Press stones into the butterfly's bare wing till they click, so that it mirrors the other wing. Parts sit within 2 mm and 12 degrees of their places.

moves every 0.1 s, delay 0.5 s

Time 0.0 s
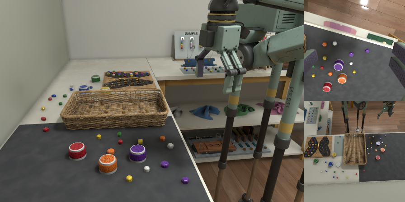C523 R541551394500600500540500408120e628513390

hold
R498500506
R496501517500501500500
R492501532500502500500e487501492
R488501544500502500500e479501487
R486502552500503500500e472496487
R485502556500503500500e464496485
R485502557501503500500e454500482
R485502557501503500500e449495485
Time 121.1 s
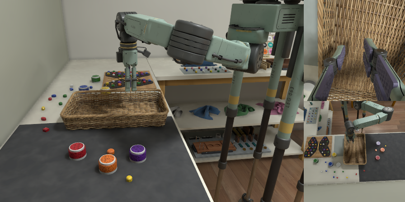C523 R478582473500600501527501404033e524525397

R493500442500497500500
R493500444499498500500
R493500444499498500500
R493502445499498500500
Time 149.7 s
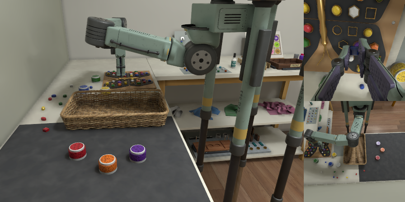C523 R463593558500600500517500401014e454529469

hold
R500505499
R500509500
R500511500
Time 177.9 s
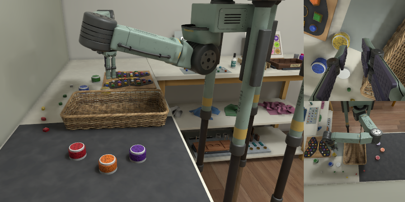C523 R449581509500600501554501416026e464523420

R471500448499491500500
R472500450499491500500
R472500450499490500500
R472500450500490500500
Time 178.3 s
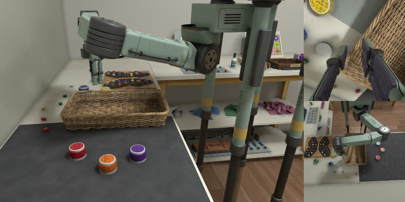C523 R437581489500600500565500424026e472525405

R472500450500491501500
R472501449499491501500
R472504450499491500500
R473509452500490500500
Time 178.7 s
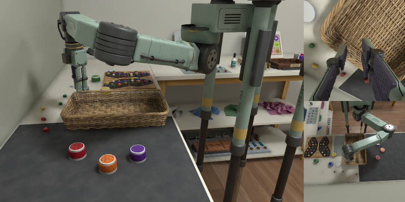C523 R427581470500600500573500432026e478526397

R476522458500490501500
R482533467499491501500
R489535482499493500500
R495528493499494500500
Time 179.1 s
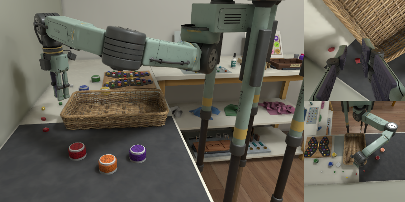C523 R414582447500600500583500444026e484529391

R499517499
R500506501500499501500
hold
hold
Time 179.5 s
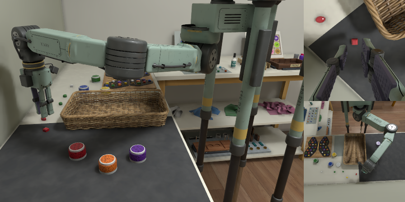C523 R406591433501600500589500454026e485533389

hold
hold
R501508500
R503515500
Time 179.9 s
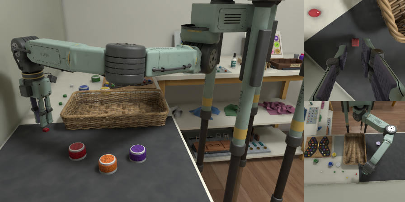C523 R405597432500600500591500458026e485537389

R503518500
R501513500
R500508500
R500504500
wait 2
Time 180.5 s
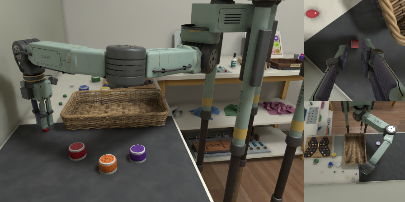C523 R406601432500600500591500458026e485539388

R500500500500500500474
hold
hold
hold
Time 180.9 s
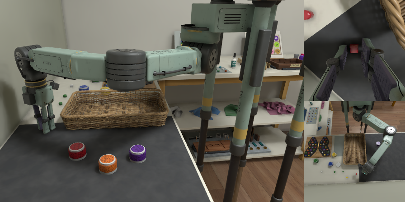C523 R406604432500600500591500458026e485540388

hold
hold
hold
hold
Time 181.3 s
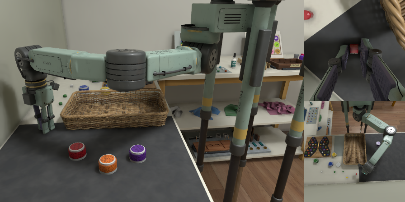C523 R406604432500600500591500458018e485540388

hold
hold
R500481500
R500462500
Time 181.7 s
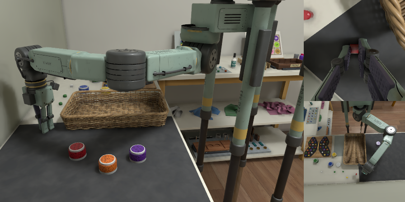C523 R406604432500600500591500458014e485540388

R500452500500501500500
R501457502500502500500
R508467515500505500500
R517477530500509500500
R524487542500511500500
R527495548500511499500
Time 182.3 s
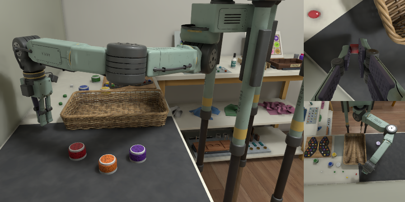C523 R406594432500600500591500458014e485536388

R529500550500511499500
R530501552500511499500
R529501550501511500500
R529501552501511500500
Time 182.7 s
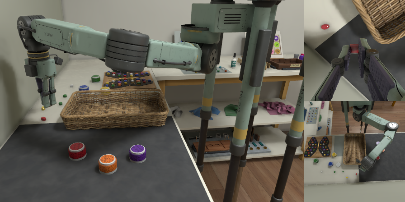C523 R412581443499600500585501448014e486528390

R529500551500511500500
R529499552500511499500
R529500551501511499500
R529500550501511499500
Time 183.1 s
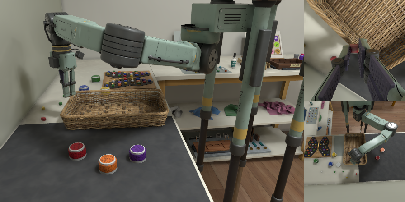C523 R424581463499600500576500435014e482527394

R529500550500511500500
R529500551500511500500
R529501551501511500500
R529500551501511499500
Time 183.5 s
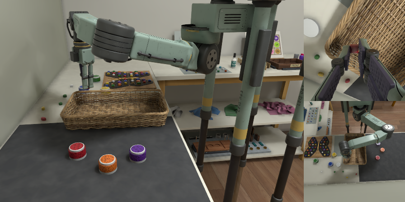C523 R435581482500600499566500425014e476525400

R529500551500511500500
R529500551500511500500
R529500550501511500500
R528500549501511500500
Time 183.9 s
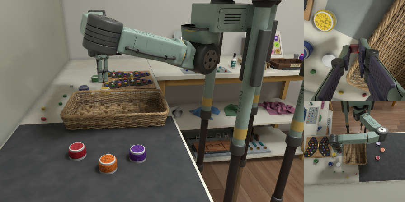C523 R448581505500600499552500415014e465523417

R529503550501511500500
R528508549500511500500
R524521542501510500500
R520532535501511500500
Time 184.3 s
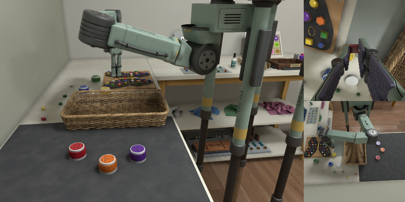C523 R459582524500600499540499408014e460522432

R512535521501510500500
R505528509501507500500
R501517501
hold
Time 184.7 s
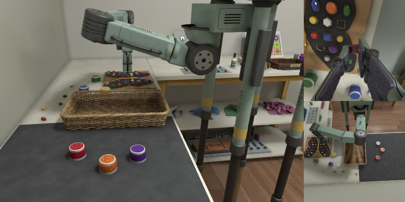C523 R472585546500600499523499403014e455523457

R499501499500500500500
hold
hold
R500505500
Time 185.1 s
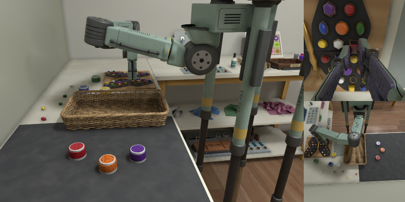C523 R475597552500600500513500401014e454529464

R499510500
R499510500
R499508500
R500510500
R500513500
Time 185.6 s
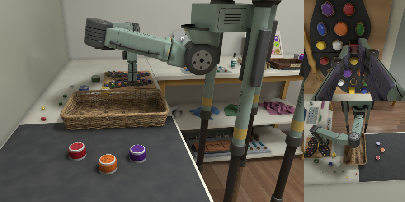C523 R475597551500600500513500401014e454529464

R499513500
R499512499
R499508499
R499503499
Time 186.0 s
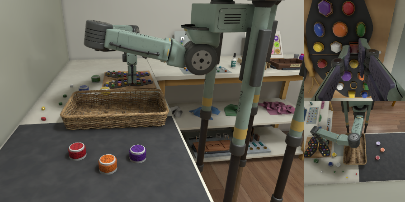C523 R475601551500600500513500401014e454531464

R499502499
hold
hold
R500502500499500500510
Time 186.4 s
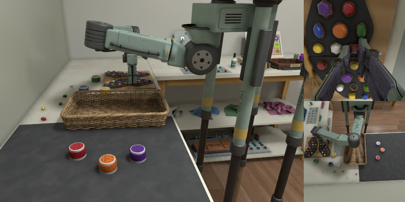C523 R475601552500600500513500401014e453531464

R500502500499500500505
hold
hold
hold
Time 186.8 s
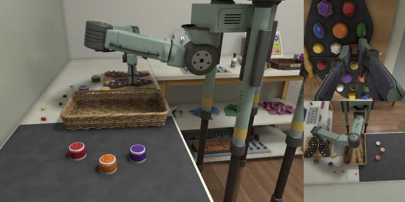C523 R475601552500600500513500401014e453531464

hold
R499490500501501500500
R498478498501502500505
R494465493500503500500
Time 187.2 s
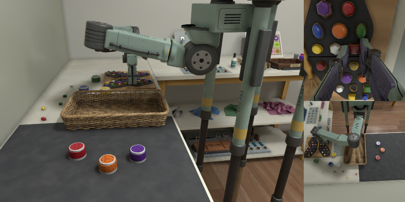C523 R475602552500600499513499401020e454531464

R489457486499504500500
R480463475500505500500
R472474465500505500500
R466486458500505500500
R465494457499505500500
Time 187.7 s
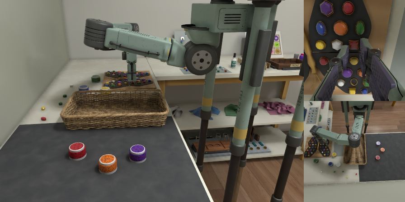C523 R474594550500600500510500401023e454527462

R465499457499505500500
R465500457500505500500
R465501456500505500500
R465500456499505500500
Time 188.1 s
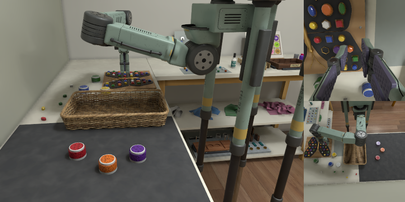C523 R463582537500600501503501400025e456523447

R464500456499505500500
R464500456499505500500
R464501456499505500500
R465500457500505500500
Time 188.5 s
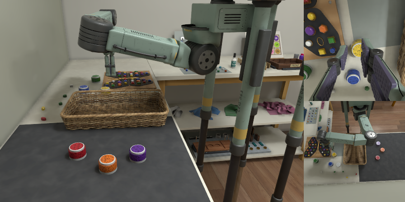C523 R451581522500600501497501400025e458526434

R465500457500505500500
R464500456500505501500
R465500457499505501500
R465500456499505501500
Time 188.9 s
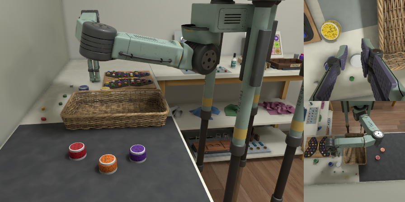C523 R434581501500600500489500401025e464529417

R465500457499505500500
R465501456500505500500
R465505456500505500500
R466511458500505501500
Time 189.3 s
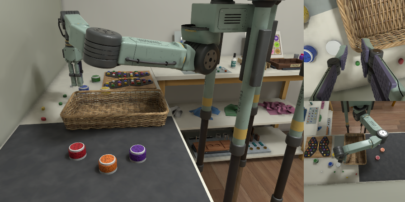C523 R419581483500600500482500402025e468532408

R470523464499505501500
R478533473499505501500
R487534485499504501500
R494528494500503501500
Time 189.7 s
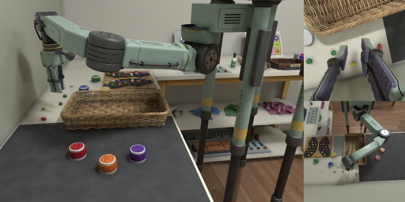C523 R407581468501600501475501403025e470533405

R499516500
hold
hold
hold
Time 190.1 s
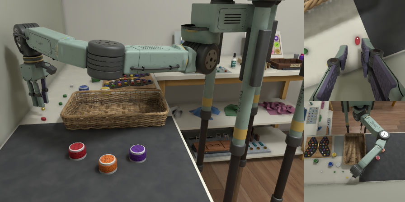C523 R395593454500600500468500405025e470540404

R501508499500498500500
R501515499500496500500
R501518499500496500500
R500514501
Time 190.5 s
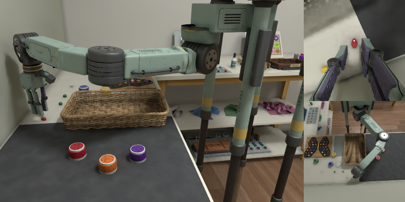C523 R395597453500600500467500406025e470542403

R500508500
R500504500
hold
hold
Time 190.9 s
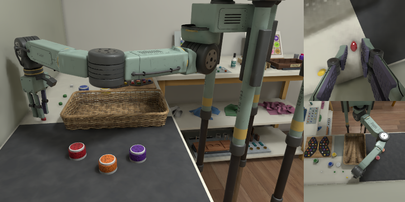C523 R395601453500600500470500405025e470543403

R500500500500500500475
hold
hold
hold
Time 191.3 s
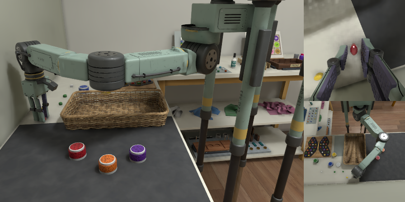C523 R395604453500600500471500404025e471545402

hold
hold
hold
hold
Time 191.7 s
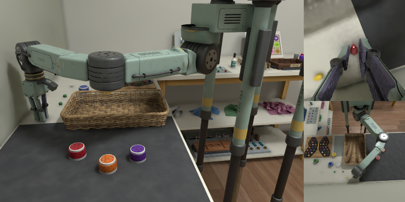C523 R395604453500600500471500404014e471545402

R500489501500499500500
R501476502500498500500
R505461508500497500500
R510454517500496500500
R517458530500495500500
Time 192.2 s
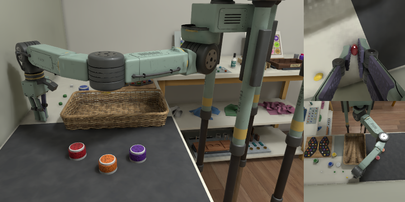C523 R395604453500600500471500404012e471545402

R522470540500494499500
R527482548500494499500
R528491551500495499500
R530497552500495500500
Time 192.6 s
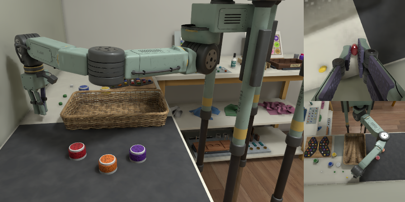C523 R397593455499600500474500403012e471538403

R529499551500495500500
R529500551501495500500
R529500552501495499500
R529501552501494499500
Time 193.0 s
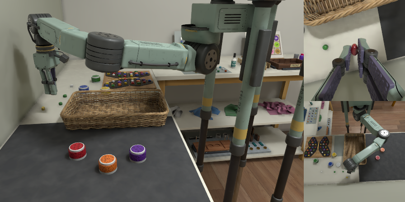C523 R406582472500600500482500402012e468532408

R529500551500494500500
R529500551500495500500
R529500551501495500500
R529501552501495500500
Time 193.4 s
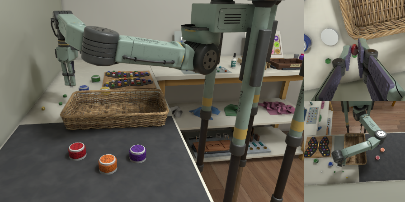C523 R417581491499600499488499401012e464531415

R528501551500495500500
R529503551500495500500
R528507549501495500500
R525520543501495500500
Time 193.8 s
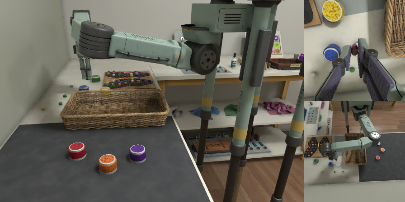C523 R431581515500600499497499400012e458528431

R519532534501495500500
R512535521501495500500
R505529509501496500500
R500516501
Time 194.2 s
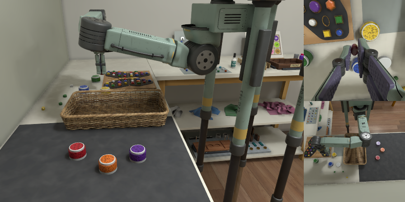C523 R443582536500600499504499400012e455527449

R500507500
hold
hold
R499504500
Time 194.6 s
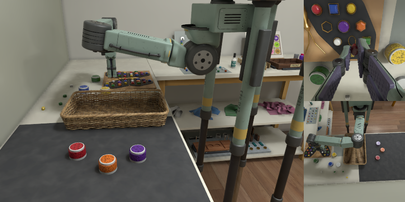C523 R450593548500600499511499401012e453531458

R499509501
R499510501
R500508500
R500511500
